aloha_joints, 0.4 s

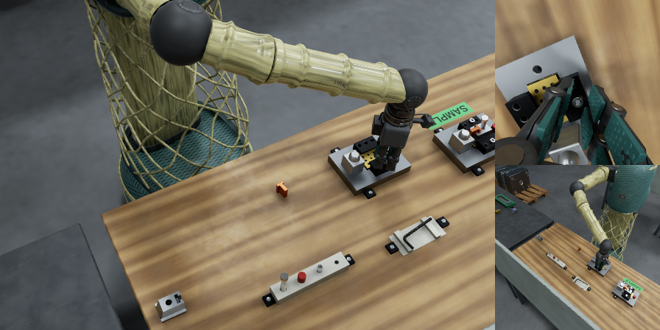R joints 94 10 65 74 -79 -68 -160, 838 90 68, 1 0 -100, 66 -75 0, 22. Torso joints 765. Base. Camera 1290 -682 1123, -48 38 -79, 62 79 0
[1.643, 0.182, 1.133, 1.297, -1.380, -1.180, -2.794, 0.19, 0.765, 0.000, 0.000, 0.000]

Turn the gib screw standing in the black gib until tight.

[1.687, 0.159, 1.060, 1.299, -1.312, -1.133, -2.537, 0.00, 0.763, 0.000, 0.000, 0.000]
